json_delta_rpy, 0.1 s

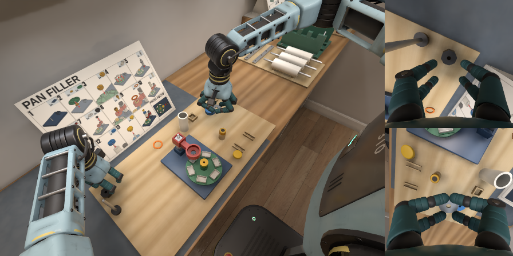R 455 -115 122, 0 0 -100, 92 39 0, 0, tips 19 -7 108, 19 9 108, -19 13 110, -19 -13 110. L 561 286 55, -1 0 -100, 92 39 0, 41, tips 18 29 131, 19 -29 131, -19 -29 131, -19 29 131. Base. Camera 204 261 608, 43 -43 -79, -74 -67 -3

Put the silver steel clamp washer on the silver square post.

{"right": {"position": {"x": 3.9, "y": 22.2, "z": 4.6}, "rotation": {"roll": 0.0, "pitch": 0.0, "yaw": 2.0}}}
